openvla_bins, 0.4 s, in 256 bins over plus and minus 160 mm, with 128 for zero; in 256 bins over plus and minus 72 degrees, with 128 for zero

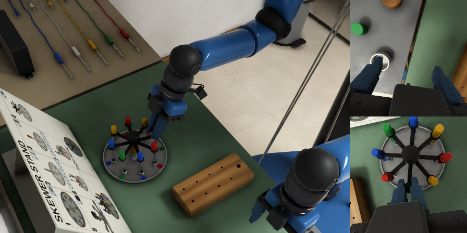R -53 37 1090, -34 75 57, -54 -65 53, 12. L 205 250 875, -17 71 68, -59 -63 50, 94. Base. Camera 954, 3 -64 -77

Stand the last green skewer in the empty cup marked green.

128 128 128 128 128 128 72 128 128 128 128 128 128 255 128 128 128
